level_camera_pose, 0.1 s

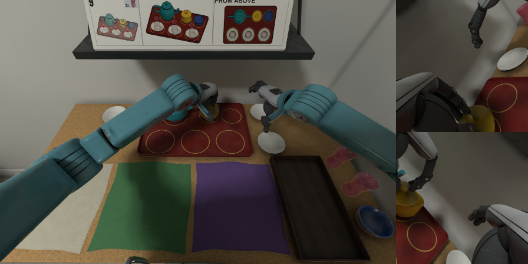R 204 419 420, -5 97 25, -16 -26 95, 96, tips 15 -31 112, 21 124 112, 5 125 113. L 42 435 454, 12 97 22, -49 25 -84, 14, tips 16 -34 124, 21 -62 125, 4 -63 125. Base. Head 0 52. Camera 532, 0 79 61, 100 0 0
R551605355495597525484474595096t500500500i500500500m500500500 L510609364512597522451525416014t500500500i500500500m500500500 B500500500 E500500

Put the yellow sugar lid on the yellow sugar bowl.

Ri500501500 L511609369512597521451524416000t501491498i500505499m500504499
